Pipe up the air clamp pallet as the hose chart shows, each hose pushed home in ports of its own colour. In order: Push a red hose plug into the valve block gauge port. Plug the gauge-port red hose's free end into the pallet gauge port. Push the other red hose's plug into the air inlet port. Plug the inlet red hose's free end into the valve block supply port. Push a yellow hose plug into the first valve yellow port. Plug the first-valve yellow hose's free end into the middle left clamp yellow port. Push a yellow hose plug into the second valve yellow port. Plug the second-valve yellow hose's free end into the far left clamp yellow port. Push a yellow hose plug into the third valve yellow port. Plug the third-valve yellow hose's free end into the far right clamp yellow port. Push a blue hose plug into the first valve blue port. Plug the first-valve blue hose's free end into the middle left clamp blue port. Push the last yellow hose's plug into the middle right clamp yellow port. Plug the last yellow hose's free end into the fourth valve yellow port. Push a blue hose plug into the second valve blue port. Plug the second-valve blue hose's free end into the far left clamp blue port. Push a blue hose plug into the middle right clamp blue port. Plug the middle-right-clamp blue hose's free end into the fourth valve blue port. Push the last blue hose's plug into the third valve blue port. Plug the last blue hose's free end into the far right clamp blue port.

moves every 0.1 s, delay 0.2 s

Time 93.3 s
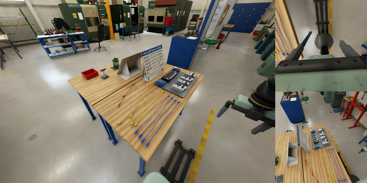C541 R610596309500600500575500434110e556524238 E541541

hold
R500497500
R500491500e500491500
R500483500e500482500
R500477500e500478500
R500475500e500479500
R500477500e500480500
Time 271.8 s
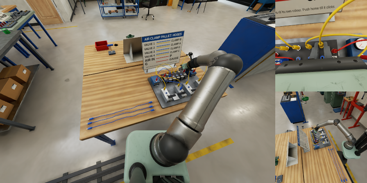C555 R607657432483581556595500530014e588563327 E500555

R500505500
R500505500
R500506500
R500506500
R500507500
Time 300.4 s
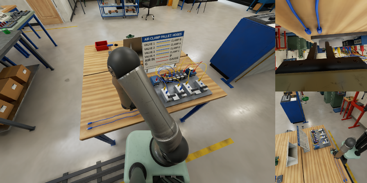C555 R532668340580553527468500595024e492548311 E500555

R499518500
R499517499499501500500
R499513499
R500508500
R500504500
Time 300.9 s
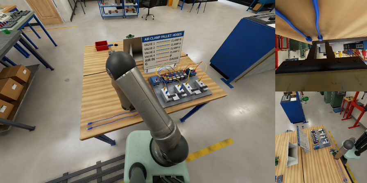C555 R532675340581553524471500596024e488554315 E500555

hold
hold
R500499500500500500476
hold
hold
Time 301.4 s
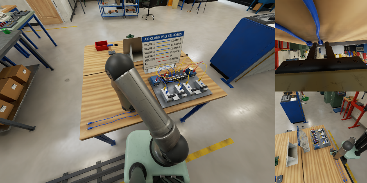C555 R532677340581553524472500596024e487556317 E500555

hold
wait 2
R501493500500501501500
R502485501500502502500
R506477501499504504500
R509470502498507506500
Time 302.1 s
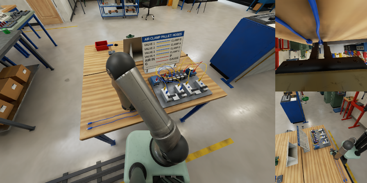C555 R532675340581554523473500596014e488555316 E500555

R514464503498510510500
R517459504498513513500
R518456505499515514500
R519455506499516515500
R520456507500517516500
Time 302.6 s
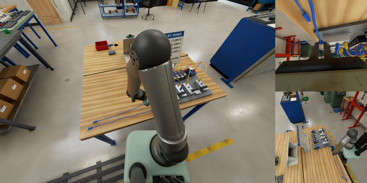C555 R538656341572569507490500600014e510535306 E500555

R522457508501517516500
R525459510502516516500
R528463511503516516500
R532469514504516516500
R535476516505516515500
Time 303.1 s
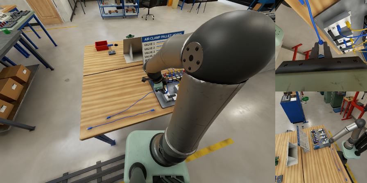C555 R551632346547588490522500598014e533522286 E500555

R540484518506516515500
R543490519507517514500
R545496521508517514500
R545500522510516514500
R547501522511516513500
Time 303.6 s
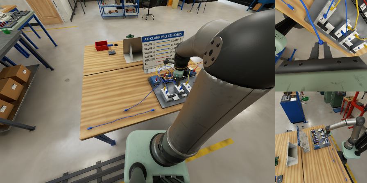C555 R572622356516598490551501586014e541522284 E500555

R547501522511516512500
R546505523512516511500
R544509522512517511500
R541516521513517510500
R537523520514516509500
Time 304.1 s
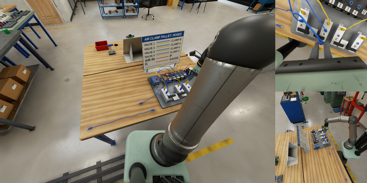C555 R600624369489599512577501564014e554528299 E500555

R530532517515516508500
R523538514515516507500
R516541510513514506500e524514511
R509541506511512505500
R503536504508509503500
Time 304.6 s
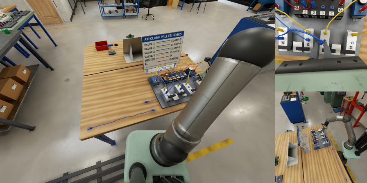C555 R615639378483591539591500541014e567534306 E500555

R501529502505506501500
R499521501
R498514500501500501500
R499507500
hold
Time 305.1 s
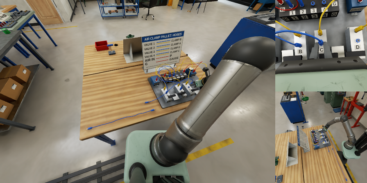C555 R617655379485585550596500529014e577540310 E500555

R499500500
hold
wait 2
R500501500
R500503501
R500505501
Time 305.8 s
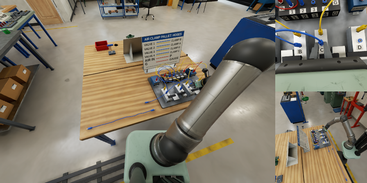C555 R617656379484585551596500530014e578541310 E500555

R500506500
R500506499
R500506500
R500506500
R500506500
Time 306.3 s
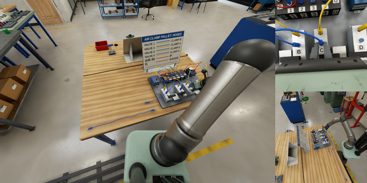C555 R617659379484585551595500530014e579542311 E500555

R500507500
R500508500
R500508500
R500510500
R500512500
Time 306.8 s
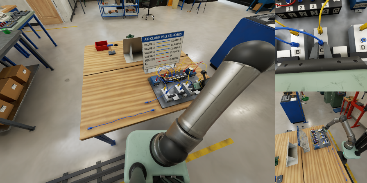C555 R617661380484584551595500530014e581543312 E500555

R500514500
R500513501
R500500500499500500500
hold
hold
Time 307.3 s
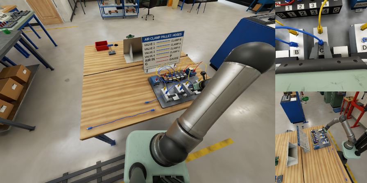C555 R618663380484584552595500530014e583544312 E500555

hold
hold
hold
R500501500499501499510
hold
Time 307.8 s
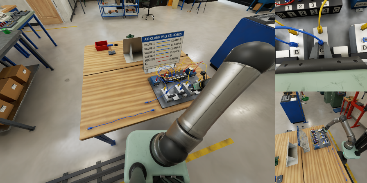C555 R617662379484584551595500530014e582544312 E500555

R500501500499500500500
hold
R500497499
R501492496
R502486494
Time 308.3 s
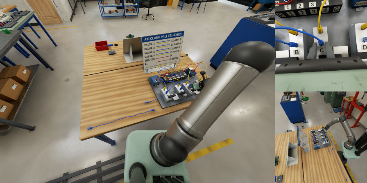C555 R617663379484585550596500529024e581544312 E500555

R503480492499501500500
R501475491497504499500
R499468490495506499500
R496464491493509499500
R491463492490513498500
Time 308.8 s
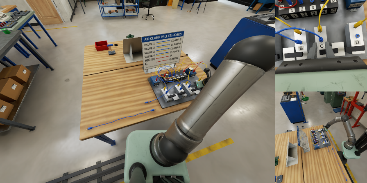C555 R618652375487587549597500525024e576539308 E500555

R483464492487515498500
R475467491486516499500
R469473490486517500500
R462480489485518501500
R456487488485518502500
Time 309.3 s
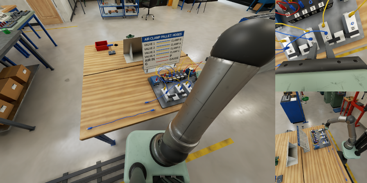C555 R609633370500595531600501499024e556528300 E500555

R453493487485518503500
R451497486485518504500
R450500487485517505500
R449501487486517505500
R448501487487518506500
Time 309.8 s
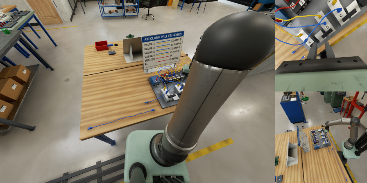C555 R585627363501600504594501466024e543525294 E500555

R449502487487518508500e487501504
R450506488488517509500
R451511489488517510500
R454517489489518511500
R457523491490518511500
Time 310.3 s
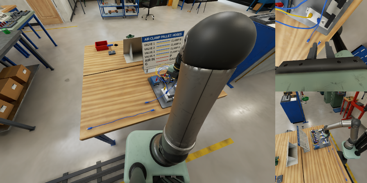C555 R557629356486597483577500437024e536525295 E500555

R460529492491517511500
R463534493491517512500
R467537494492518513500
R470539495494518513500
R473539496495516512500
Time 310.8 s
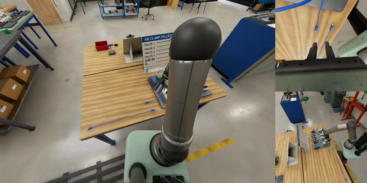C555 R535644351459587474552499414024e533529305 E500555

R476538498496514511500
R482534498498512509500e502522529
R488527499499509507500
R492520499500505504500
R497514500500502502500
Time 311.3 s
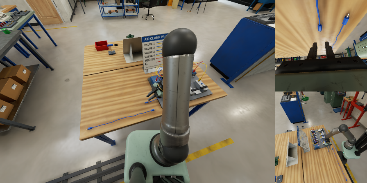C555 R522664349436575481527499404024e533540322 E500555

R499507500
hold
hold
R501505499500501500500
R501511499500502500500
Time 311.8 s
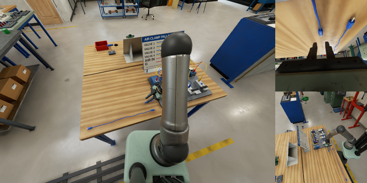C555 R520669349434573483524500403024e534545328 E500555

R501516500
R501517500501501499500
R501515500
R500512499500500500500
R500509500
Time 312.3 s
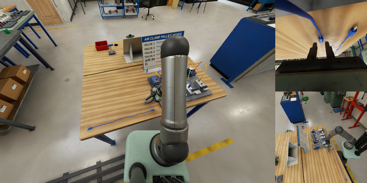C555 R521676349434573485522500402024e535549332 E500555

R500506500
hold
hold
R500501500500500500477
hold
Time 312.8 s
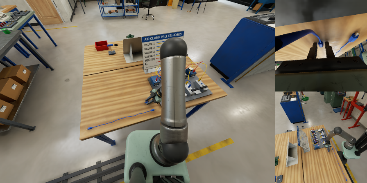C555 R521679349434573485522500403024e535552335 E500555

R500501501
hold
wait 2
R501494501500500499500
R503486503501499498500
R508478505501496496500
